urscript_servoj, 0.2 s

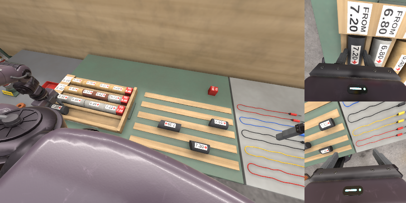R joints -16 127 11 117 -65 28 132, 408 -367 258, 0 0 -100, -1 -100 0, 110. L joints 70 107 -105 78 -57 13 -15, 186 690 45, 0 0 -100, 98 21 0, 47. Torso joints 781. Base. Head 26 57. Camera 116 32 654, 49 24 -84, 43 -90 0
servoj([-0.2817, 2.2219, 0.1968, 2.0338, -1.1362, 0.4833, 2.3110]) # right
rq_move(0) # right
servoj([1.2146, 1.8709, -1.8406, 1.3544, -0.9868, 0.2221, -0.2558]) # left
rq_move(146) # left
set_torso([0.781])
set_base([0.000, 0.000, 0.0000])
set_head([0.4499, 0.9938])

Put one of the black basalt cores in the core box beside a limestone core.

servoj([-0.2823, 2.2226, 0.1976, 2.0341, -1.1360, 0.4834, 2.3119]) # right
servoj([1.2141, 1.8701, -1.8401, 1.3527, -0.9898, 0.2262, -0.2572]) # left
rq_move(109) # left
set_base([0.000, 0.000, -0.0002])
